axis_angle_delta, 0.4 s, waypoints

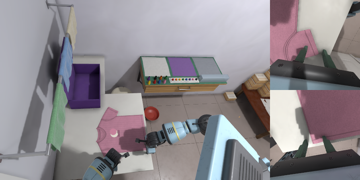R 372 65 15, 0 0 -100, 98 -20 0, 50. L 343 314 15, 0 0 -100, -98 20 0, 50. Base. Camera 172 377 1139, 50 -28 -82, -31 -94 13

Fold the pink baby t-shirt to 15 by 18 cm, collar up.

right position: 0.0 0.0 -0.4
left position: 0.0 0.0 -0.4
base: 0.0 0.0 0.0
